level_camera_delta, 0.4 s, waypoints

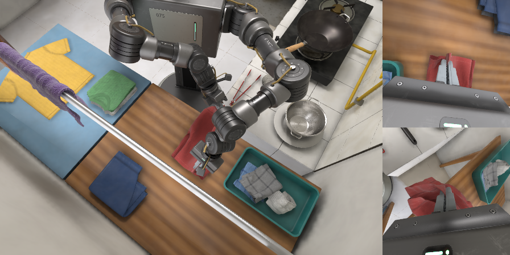R 127 893 437, 44 81 -39, 46 -58 -67, 2. L 16 876 192, -33 93 -18, -73 -12 68, 3. Base. Camera 1751, -1 93 38, 100 1 0

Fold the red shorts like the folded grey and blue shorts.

R508524497486473512498 L510540491500496501502 B500500500
